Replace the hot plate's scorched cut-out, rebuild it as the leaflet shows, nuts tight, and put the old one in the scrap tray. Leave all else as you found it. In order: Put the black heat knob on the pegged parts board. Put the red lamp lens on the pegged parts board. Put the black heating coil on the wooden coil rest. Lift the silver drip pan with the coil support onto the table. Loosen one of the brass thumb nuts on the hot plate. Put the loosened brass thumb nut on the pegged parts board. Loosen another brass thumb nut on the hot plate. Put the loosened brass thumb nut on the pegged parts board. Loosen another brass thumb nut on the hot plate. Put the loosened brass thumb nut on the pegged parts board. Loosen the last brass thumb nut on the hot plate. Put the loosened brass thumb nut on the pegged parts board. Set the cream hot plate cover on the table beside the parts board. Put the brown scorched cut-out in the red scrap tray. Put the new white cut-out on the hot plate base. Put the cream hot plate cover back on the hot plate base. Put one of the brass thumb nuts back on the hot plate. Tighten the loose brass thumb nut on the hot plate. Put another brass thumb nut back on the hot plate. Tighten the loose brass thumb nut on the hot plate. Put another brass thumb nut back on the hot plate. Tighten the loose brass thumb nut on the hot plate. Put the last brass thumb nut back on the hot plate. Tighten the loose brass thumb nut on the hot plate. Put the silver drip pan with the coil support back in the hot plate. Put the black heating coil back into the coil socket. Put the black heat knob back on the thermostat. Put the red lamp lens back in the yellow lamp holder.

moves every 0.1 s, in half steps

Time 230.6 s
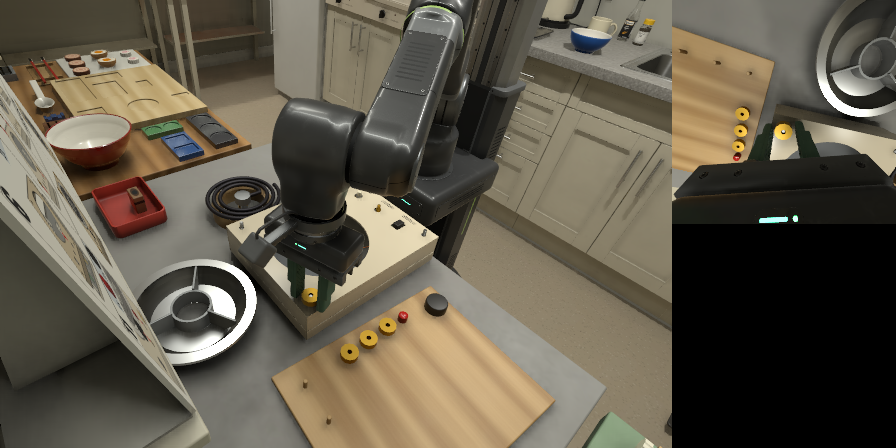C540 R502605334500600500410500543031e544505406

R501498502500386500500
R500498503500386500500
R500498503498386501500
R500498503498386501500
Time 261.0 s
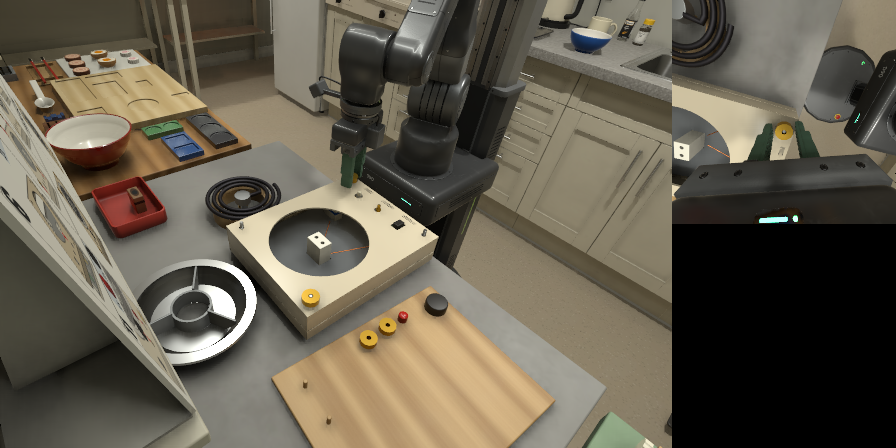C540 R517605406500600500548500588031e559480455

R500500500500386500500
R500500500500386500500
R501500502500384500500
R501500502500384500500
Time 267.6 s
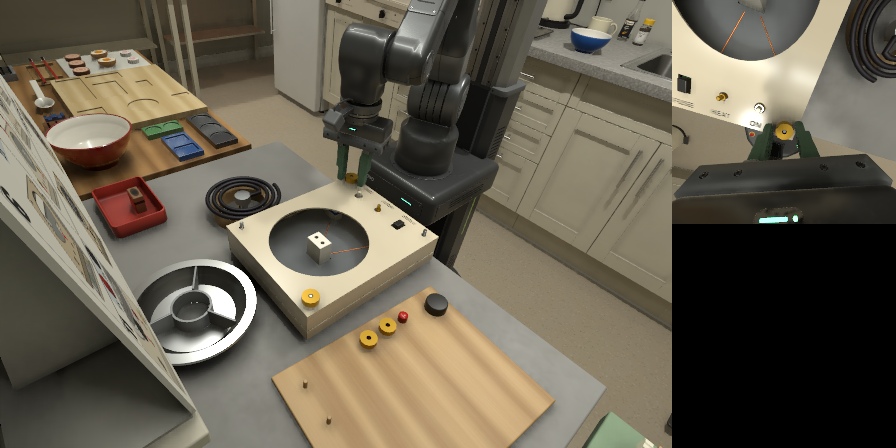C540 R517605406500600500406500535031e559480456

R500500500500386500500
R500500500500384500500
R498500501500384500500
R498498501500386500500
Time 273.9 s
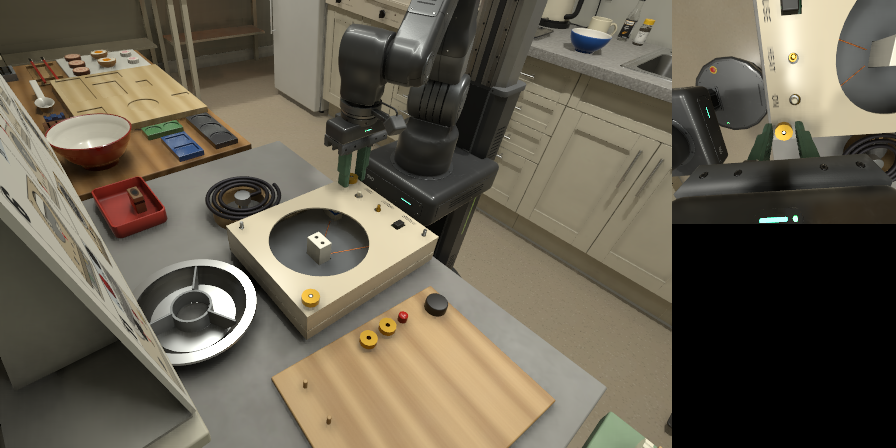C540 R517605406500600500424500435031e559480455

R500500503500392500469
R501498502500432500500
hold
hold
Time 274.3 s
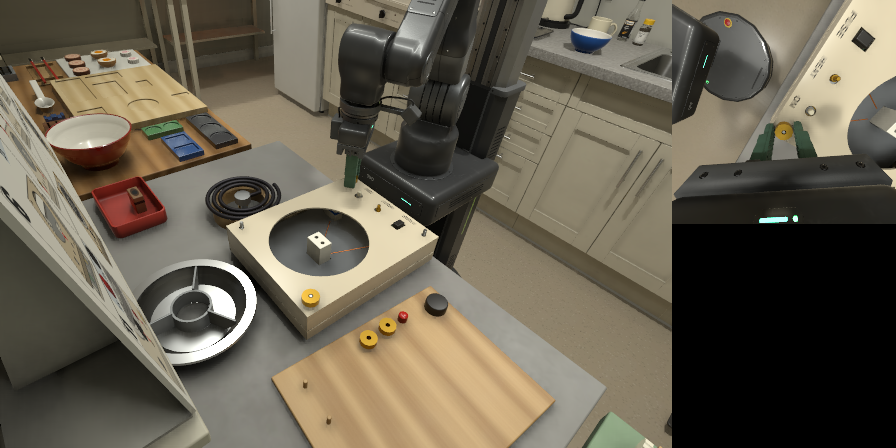C540 R517605406500600500477500403023e559480455

R500500500
hold
R500500500500508500500
R500500500498546501500
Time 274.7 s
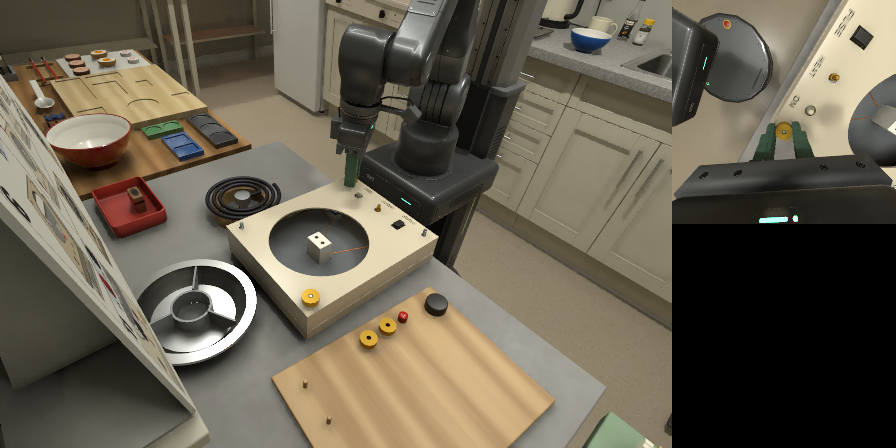C540 R517605406500600500470500404022e559480455

R500500500500588500500
R500500500500608500500
R500500500500612500500
R500500500500612500500
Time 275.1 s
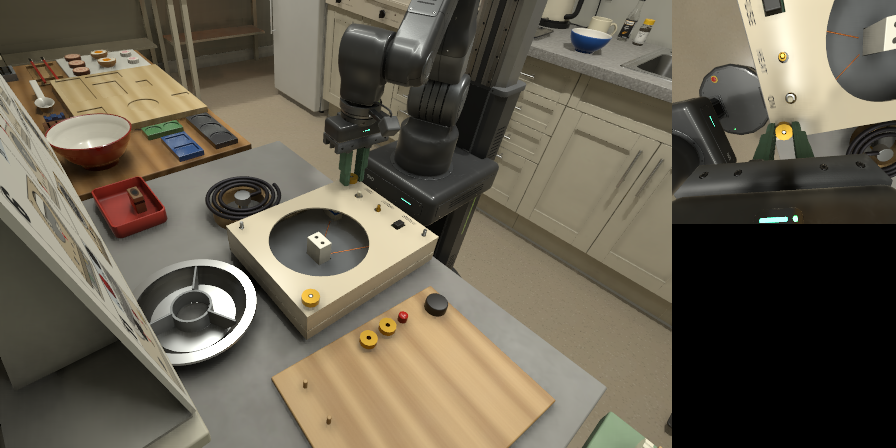C540 R517605406500600500411500454022e559480455

R500500500500612500500
R501500502500612500500
R501500502500612500500
R501500502500612500500
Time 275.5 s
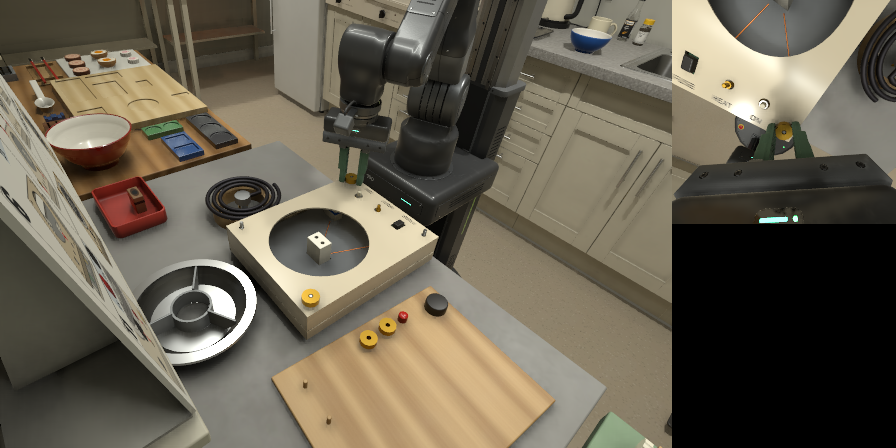C540 R517605406500600500406500535022e559480455

R501500502500614500500
R501500502500614500500
R501500502500612500500
R501500502500612500500
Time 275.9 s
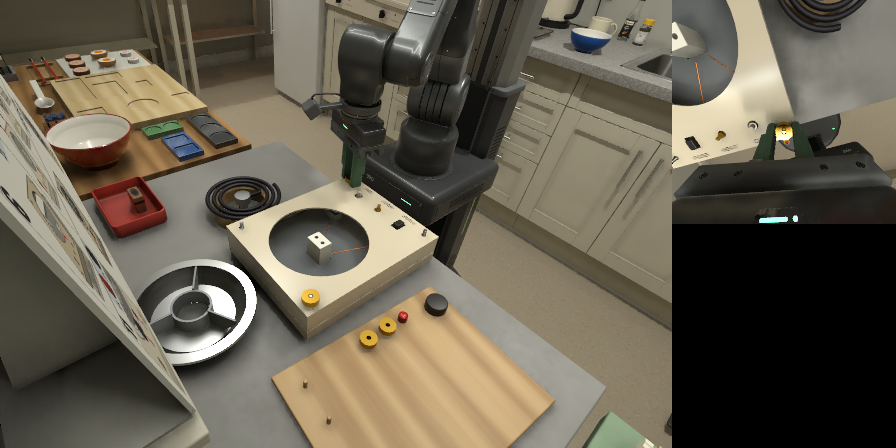C540 R517605406500600500463500593022e559480455

R501500502500612500500
R503500500500612500500
R503500500500612500500
R502500499500612500500
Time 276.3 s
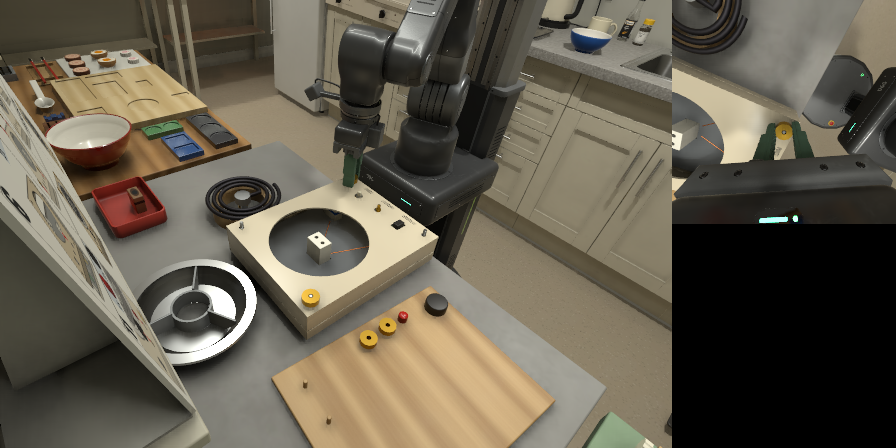C540 R517605406500600500545500590022e559480455

R502500499500612500500
R502500499500614500500
R502500499500614500500
R502500499500612500500
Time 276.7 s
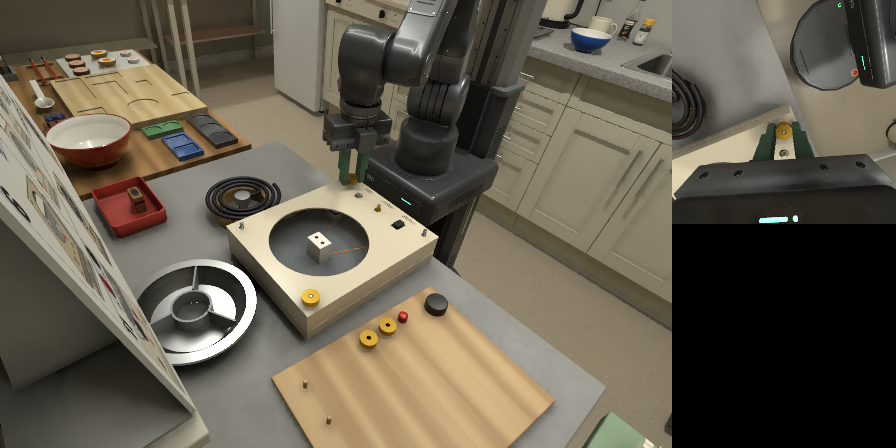C540 R517605406500600500596500527022e559480455

R502498499500606500500
R500498500498570501500
hold
R501500502500508500500
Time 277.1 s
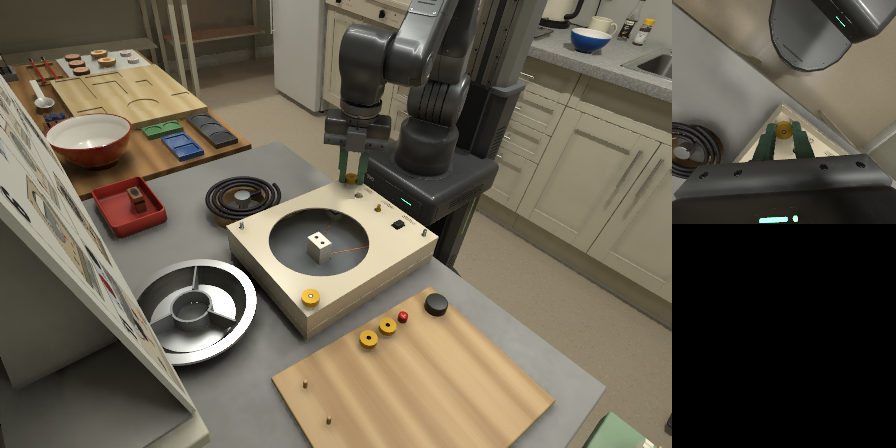C540 R517605406500600500599500489023e559480455

hold
R500500500500504500514
R500500500499502498509
hold
R500500500500502500500
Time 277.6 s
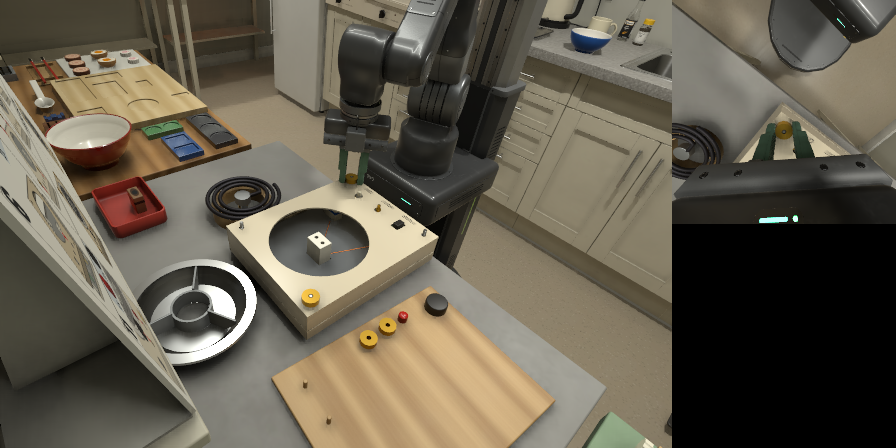C540 R517605406500600500599500488023e559480455

hold
R501498502
R501498502
hold
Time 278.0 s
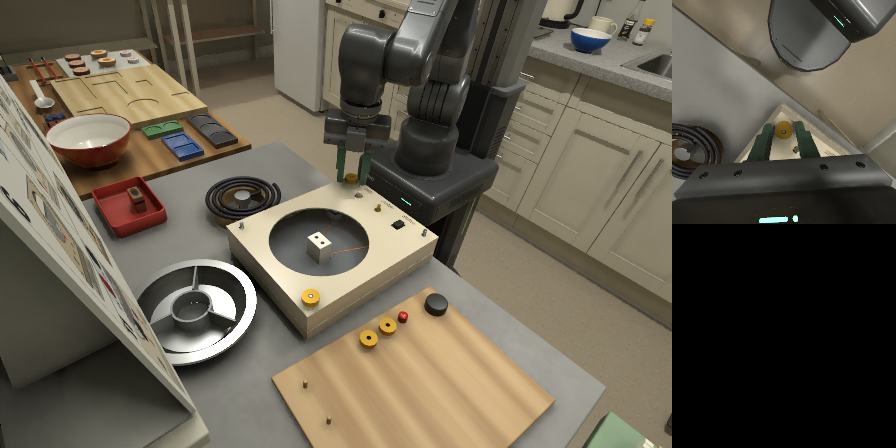C540 R517605406500600500599500487032e559480455

hold
R499472498
R500446490500492500500
R503452456500460500500
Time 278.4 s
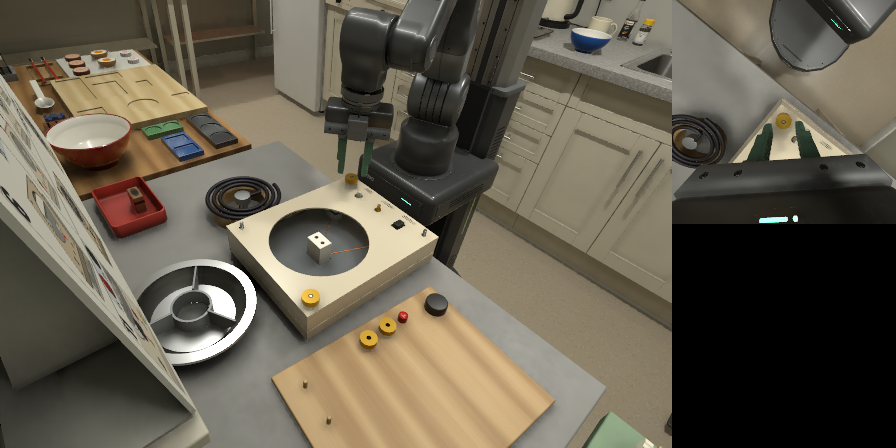C540 R517598404500600500600500493032e561480459

R507476419500428500500
R506494395500410500500
R508498391500406500500
R508500391500404500500
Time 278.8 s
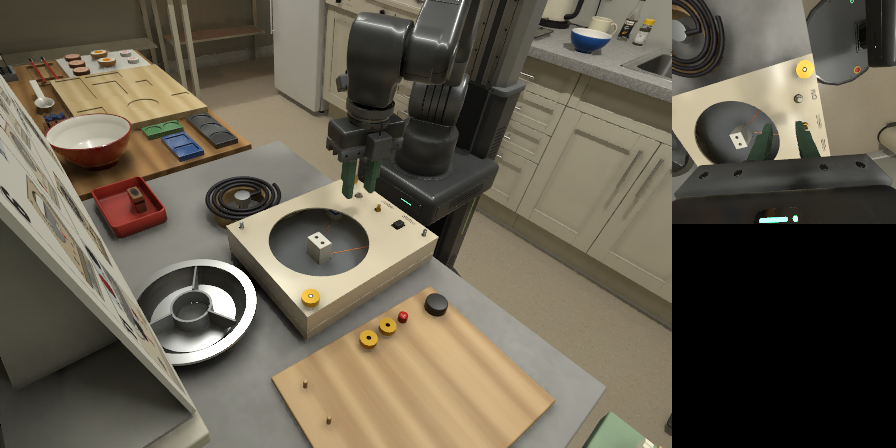C540 R519597382500600500583500556032e559482447

R507500392499404498500
R507500392499404498500
R507498392498406501500
R508498394498406501500
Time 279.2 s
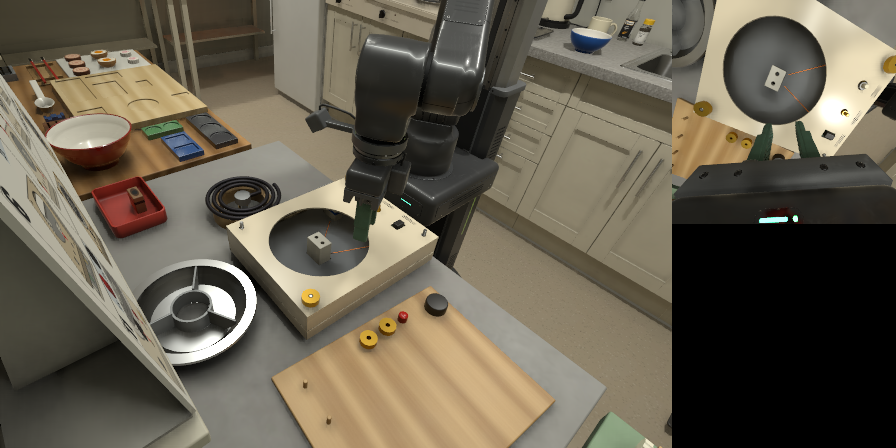C540 R520597358500600500526500597032e556488430

R508498394499404498500
R507500392499404498500
R506504395498406501500
R506520408498416501500
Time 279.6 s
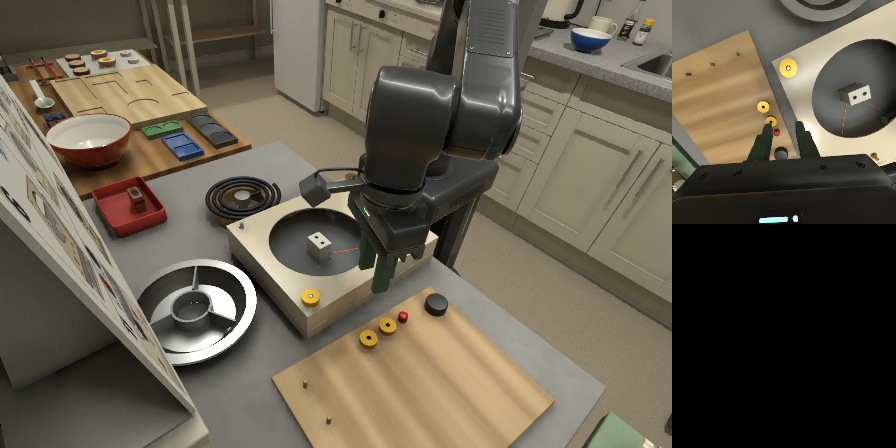C540 R522597338500600500464500593032e555497414

R506540425499432498500
R504566458499460498500
R502576486498484501500
R500550503
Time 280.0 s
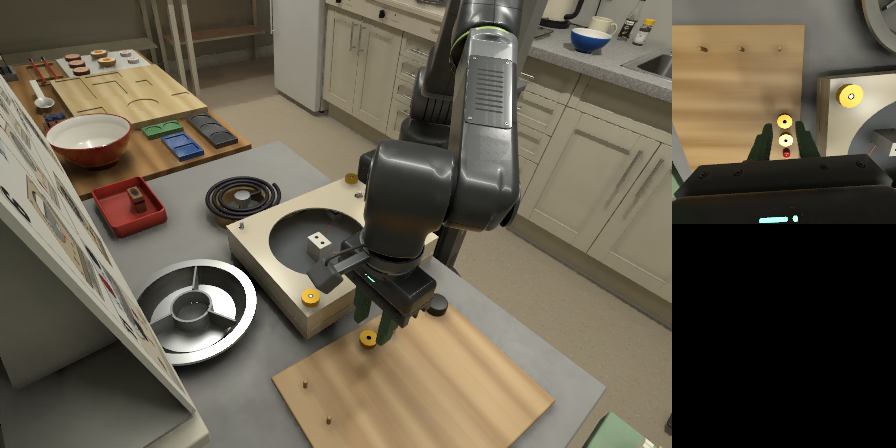C540 R523610327500600501436500576032e554507402

hold
hold
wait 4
R501498504
hold
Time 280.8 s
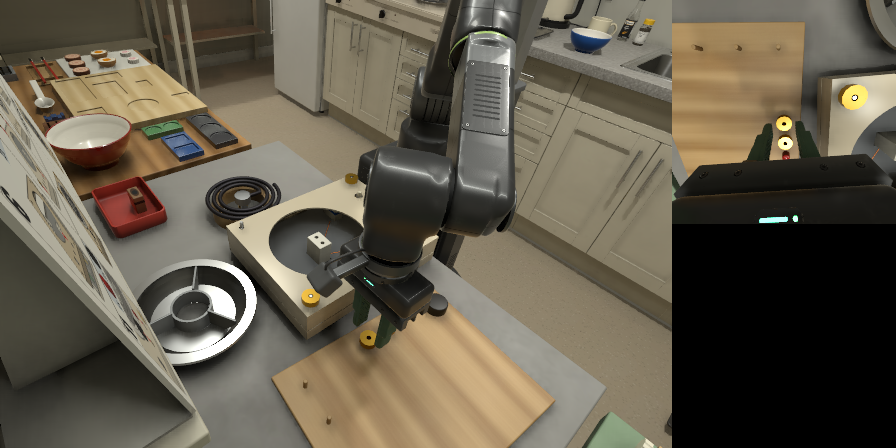C540 R522612327500600500436500577032e554507401

hold
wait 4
R498518501
R498536501
R500532503
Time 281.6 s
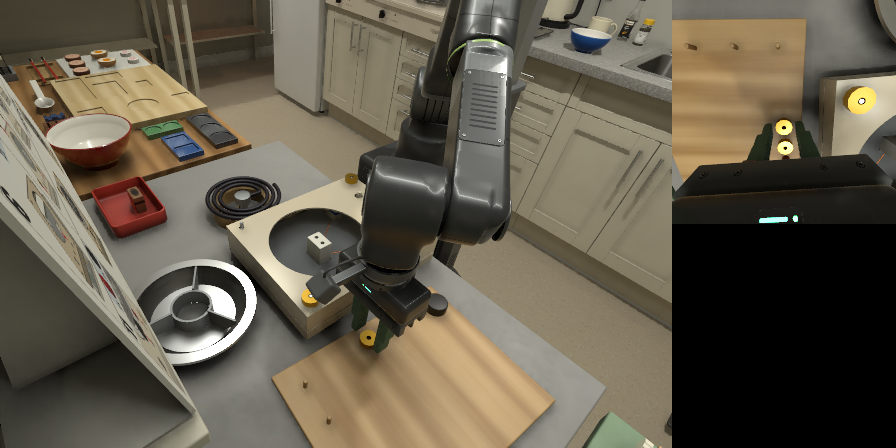C540 R522616327500600500436500577032e553509399

R500512503
hold
hold
R501498502499500498468
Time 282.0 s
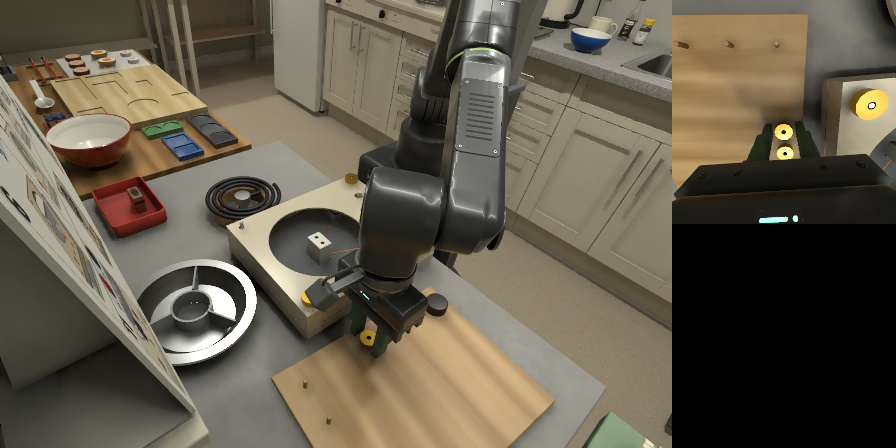C540 R522618327500600500436500577032e553509399

hold
hold
hold
hold
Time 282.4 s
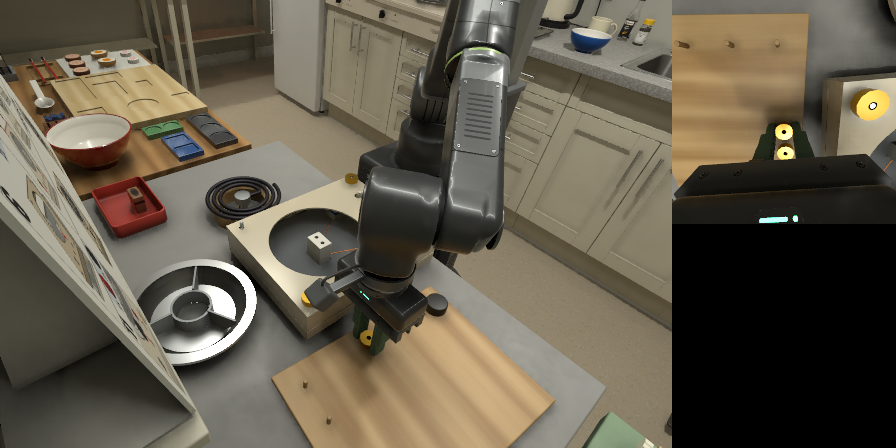C540 R522618327500600500436501577022e553509399

hold
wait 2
R500460503
R500420503
R501402504
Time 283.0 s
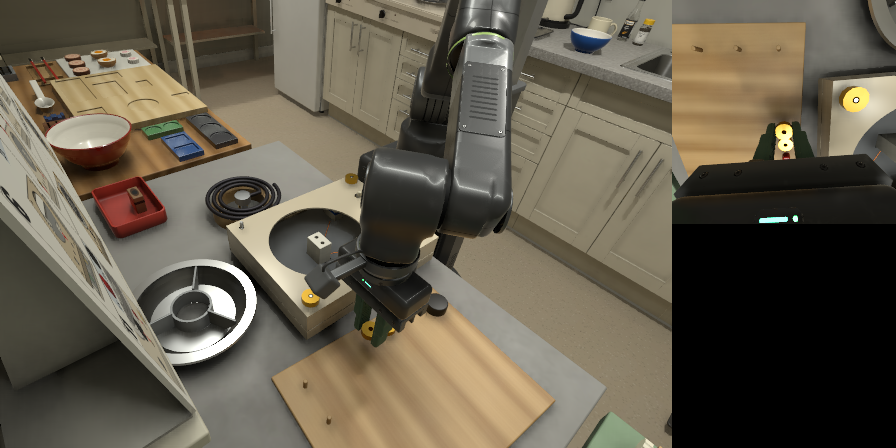C540 R522613327500600500436501577022e554506402

R503410508500492500500
R509424520501454502500
R518442536501416502500
R525466546500394500500
